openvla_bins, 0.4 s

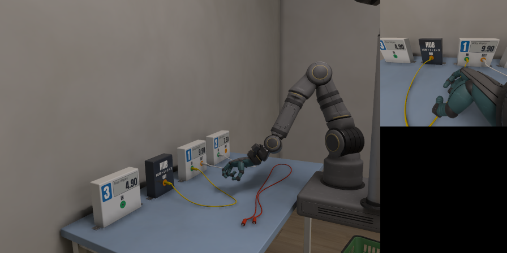R 148 204 1169, -48 81 -34, -67 -9 73, 14, tips 14 21 91, 14 58 92, 6 36 62. Base. Camera 489, -5 -98 -18

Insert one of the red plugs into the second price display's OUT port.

135 148 61 149 89 106 42 128 128 128 128 128 128 128 128 128 128 128 128
